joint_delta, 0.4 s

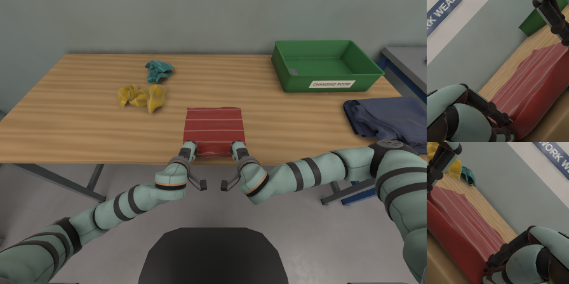R joints 62 45 -89 128 24 -107 135, 435 -75 27, 42 5 -91, 90 11 42, 0, tips 13 32 106, 21 43 106, 3 44 108. L joints 24 30 -52 126 5 -90 88, 437 72 25, 42 -6 -91, -90 11 -42, 0, tips 15 -32 106, 23 -41 105, 3 -38 104. Torso joints 224. Base. Head 0 48. Camera 146 0 535, 55 0 -84, 0 -100 0

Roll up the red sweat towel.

R526514523502578534475500t501525491i496486493m501488494 L520484535502609441480500t500479492i493512495m501504498 B500500500 E500500
